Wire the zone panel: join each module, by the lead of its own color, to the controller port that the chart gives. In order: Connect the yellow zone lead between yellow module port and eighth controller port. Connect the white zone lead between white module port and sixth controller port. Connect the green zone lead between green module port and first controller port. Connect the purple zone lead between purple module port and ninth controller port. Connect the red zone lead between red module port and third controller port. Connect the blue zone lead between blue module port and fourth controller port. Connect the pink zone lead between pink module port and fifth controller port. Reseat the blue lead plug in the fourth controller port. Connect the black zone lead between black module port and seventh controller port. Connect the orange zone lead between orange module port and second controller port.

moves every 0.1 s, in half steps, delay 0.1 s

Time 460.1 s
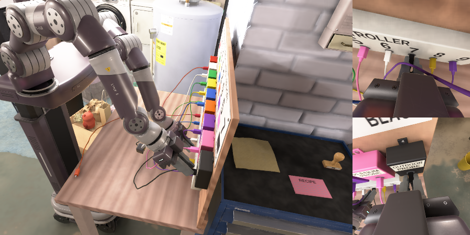C538 R520629351570570488483500401031e442533377 L528671410569571488483500401030e457575447

hold
R496496502 L496496502
R484492504 L486484504
R466486509500502500500 L470472507500498500500
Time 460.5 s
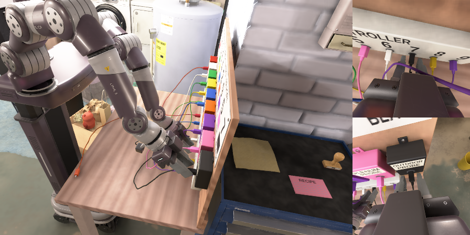C538 R519628351570570488483500401031e441532377 L527671410569571489483500401030e456573447

R442486515500510502500 L444462513500496498500
R426490519500518500500 L422456521500492498500
R426498521500526500500 L410464529500488500500
R434506521500532500500 L403476532500486500500
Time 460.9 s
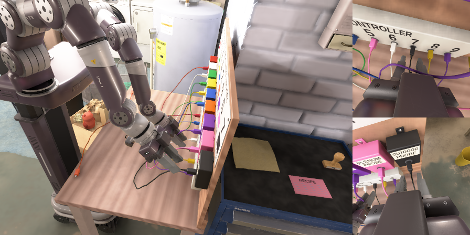C538 R506626353569570481474500404031e434526382 L514662413570571491487500401030e449560445

R440514521500536502500 L403482536500484500500
R444516521500536502500 L405484540500480500500
R444520521500536500500 L411488555500476502500
R446522521498534500500 L421492569502472502500
